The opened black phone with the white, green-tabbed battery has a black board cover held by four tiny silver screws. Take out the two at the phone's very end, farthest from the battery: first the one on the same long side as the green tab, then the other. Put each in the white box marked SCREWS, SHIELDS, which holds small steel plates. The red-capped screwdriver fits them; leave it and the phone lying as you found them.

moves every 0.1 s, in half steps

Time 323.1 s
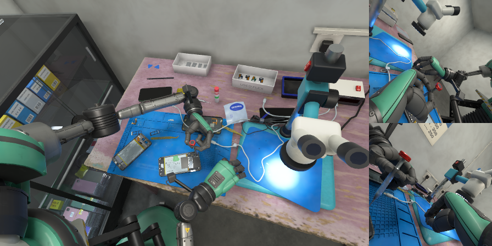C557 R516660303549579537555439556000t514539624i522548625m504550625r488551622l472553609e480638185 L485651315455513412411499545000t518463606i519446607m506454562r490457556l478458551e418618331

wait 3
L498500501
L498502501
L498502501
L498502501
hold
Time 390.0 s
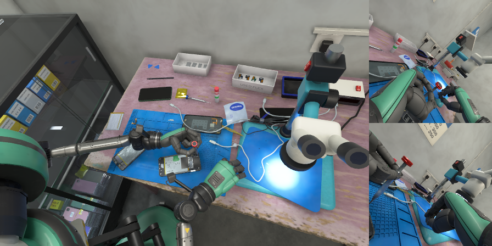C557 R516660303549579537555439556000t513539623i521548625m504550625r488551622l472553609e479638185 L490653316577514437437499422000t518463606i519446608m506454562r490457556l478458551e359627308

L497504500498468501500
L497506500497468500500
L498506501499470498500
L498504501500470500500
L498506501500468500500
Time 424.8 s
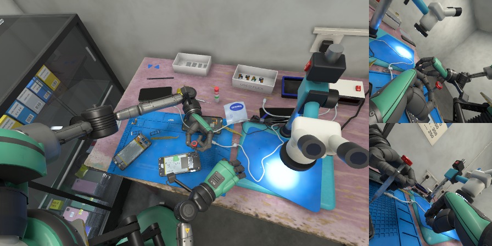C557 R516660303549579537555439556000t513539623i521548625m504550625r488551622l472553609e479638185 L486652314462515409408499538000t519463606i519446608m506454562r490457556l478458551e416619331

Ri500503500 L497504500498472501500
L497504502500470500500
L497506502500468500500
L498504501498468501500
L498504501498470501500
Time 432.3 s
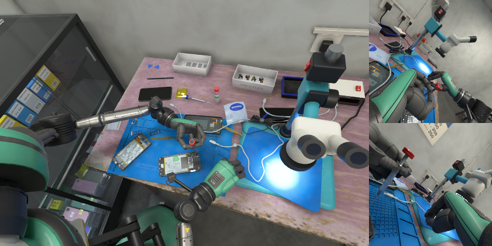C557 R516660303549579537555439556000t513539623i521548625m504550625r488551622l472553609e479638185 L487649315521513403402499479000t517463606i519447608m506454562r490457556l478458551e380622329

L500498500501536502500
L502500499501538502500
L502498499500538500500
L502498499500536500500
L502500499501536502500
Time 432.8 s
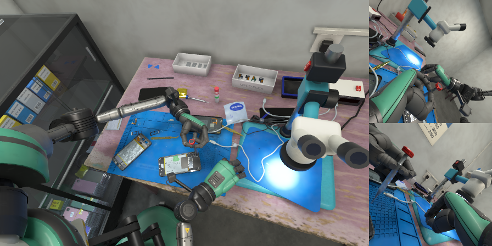C557 R516660303549579537555439556000t513539623i521548625m504550625r488551622l472553609e479638185 L486649315483513402401499517000t517463606i519447608m506454562r490457556l478458551e398622332

L502498499501536502500
L502498499500536500500e576482503
L500502500500530500500
L500504500500520500500
L499506498500510500500
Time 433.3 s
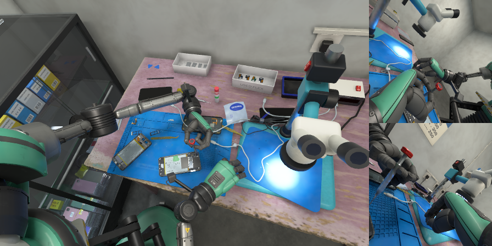C557 R516660303549579537555439556000t513539623i521548625m504550625r488551622l472553609e479638185 L485649315456512411410499544000t517463606i519447608m506454562r490457556l478458551e416619331

L499506498
L500506500
L500504500
Lt503485492
hold
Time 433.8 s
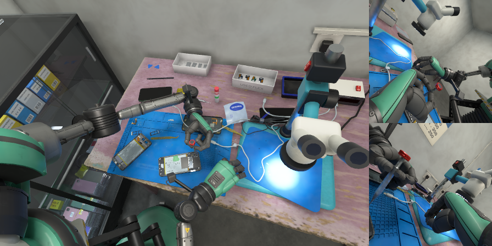C557 R516660303549579537555439556000t513539623i521548625m504550625r488551622l472553609e479638185 L485651315455513412411499545000t517463606i519447608m506454562r490457556l478458551e418619331

hold
hold
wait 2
L498500501
L498502501
L500504500
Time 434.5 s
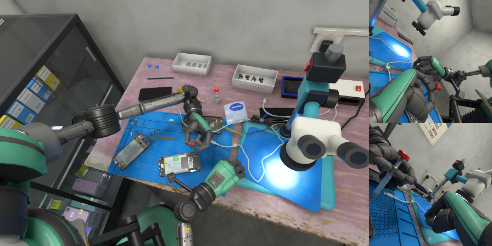C557 R516660303549579537555439556000t513539623i521548625m504550625r488551622l472553609e479638185 L485651315455513412411499545000t518463606i519447608m506454562r490457556l478458551e418619331

hold
L500502500
L500502500
L502504499502500499500
L503504498
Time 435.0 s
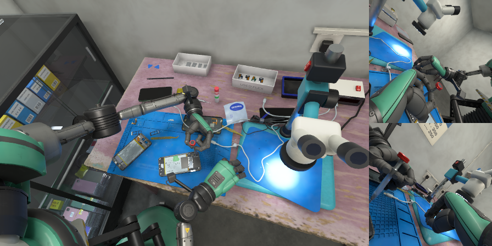C557 R516660303549579537555439556000t513539623i521548625m504550625r488551622l472553609e479638185 L485652315455513412411499545000t518463606i519447607m506454562r490457556l478458551e419619330

L505506497503500500500
hold
L500504497
hold
hold
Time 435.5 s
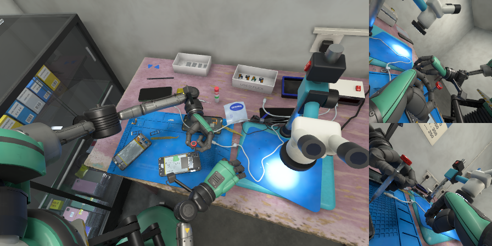C557 R516660303549579537555439556000t513539623i521548625m504550625r488551622l472553609e479638185 L486652314455514412411499545000t519463606i519447607m506454562r490457556l478458551e419618330

L500504500500492500500
L500504500500484500500
L498504501500478500500
L498504501500472500500
L498504501498468501500
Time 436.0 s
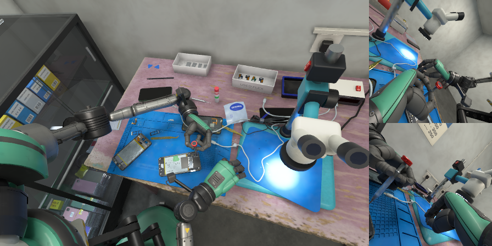C557 R516660303549579537555439556000t513539623i521548625m504550625r488551622l472553609e479638185 L487652314472515405404499528000t519463606i519447607m506454562r490457556l478458551e409621331

L497504500498468501500
L497504500498470501500e438502502
L498504501500470500500
L498504501499470498500
L497504500497470500500
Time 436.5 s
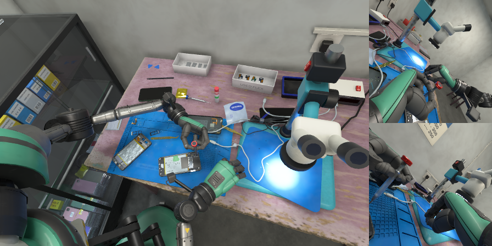C557 R516660303549579537555439556000t513539623i521548625m504550625r488551622l472553609e479638185 L487652314499515401400499501000t519463606i519447607m506454562r490457556l478458551e393622331

L498504501498468501500
L498504501500468500500
L497504500500470500500
L497504500497470500500
L498504501499470498500
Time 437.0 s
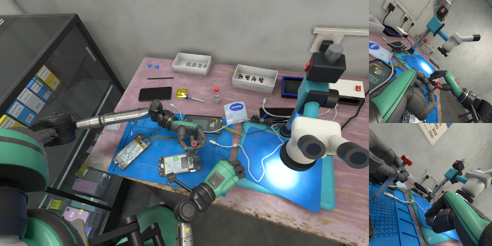C557 R516660303549579537555439556000t513539623i521548625m504550625r488551622l472553609e479638185 L488652315527514405404499473000t519463606i519447607m506454562r490457556l478458551e378622328

L500504500500470500500e456498482
L499504498498470501500
L499504498499468498500
L497504500499468498500e463518455
L497504500500470500500
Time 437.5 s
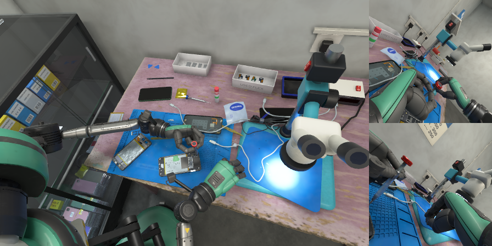C557 R516660303549579537555439556000t513539623i521548625m504550625r488551622l472553609e479638185 L489652315552514416415499447000t519463606i519447607m506454562r490457556l478458551e367623321

L498504501500470500500
L500504500497468500500
L500504500497468500500
L497504500500470500500
L497504500500470500500
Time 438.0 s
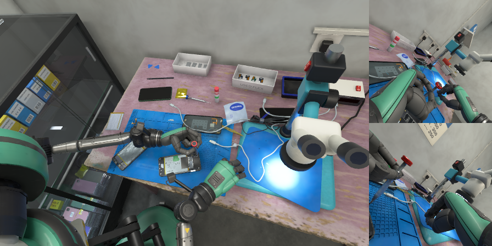C557 R516660303549579537555439556000t513540623i521549625m504550625r488551622l472553609e479638185 L489653316573514433433499426000t519463606i519447607m506454562r490457556l478458551e360626310

Ri500502500 L498504501499470498500
L498504501499470498500
L498504501500468500500
L500504500500468500500
L499504498499470498500
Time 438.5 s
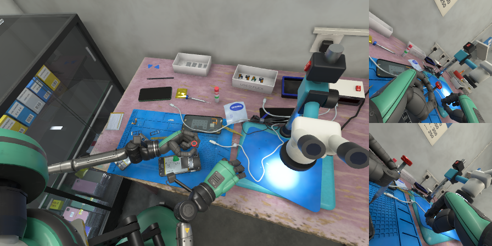C557 R516660303549579537555439556000t513539623i521548625m504550625r488551622l472553609e479638185 L490653316589514456456499410000t519463606i519447607m506454562r490457556l478458551e358631295

L498504501500470500500
Ri501502500 L497504502498470501500
L498504501498474501500
L500504500500480500500
L500504500500488500500
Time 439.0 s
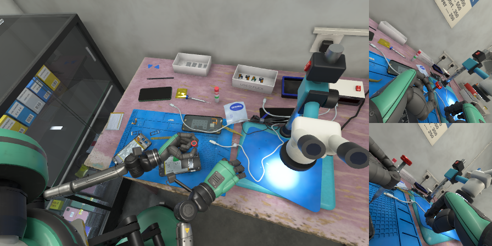C557 R516660303549579537555439556000t513539623i522548625m504550625r488551622l472553609e479638185 L490653317596514477476499403000t519463606i519447607m506454562r490457556l478458551e361635276

hold
hold
L498500501
L498498501
L500494500
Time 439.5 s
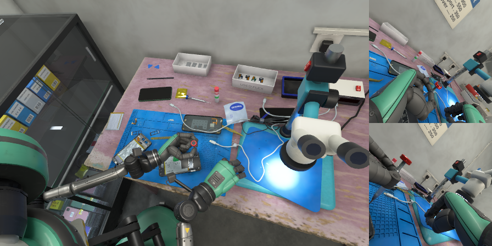C557 R516660303549579537555439556000t513539623i522548625m504550625r488551622l472553609e479638185 L490653317596514478478499403000t519463606i519447607m506454562r490457556l478458551e361635274

L500490500
L500488500499508498500
L500488500500518500500
L500490503500528500500
L500492503500534500500
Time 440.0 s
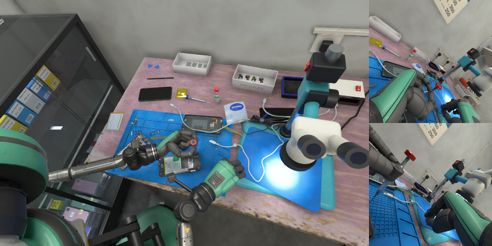C557 R516660303549579537555439556000t513539623i522548625m504550625r488551622l472553609e479638185 L489650317592514463463498407000t518463606i519447607m506454562r490457556l478458551e357632288

L501496502500536500500
Ri500502500 L500498500500536500500
L500500500500538500500e507472576
L501500502501538502500
L501500502501536502500
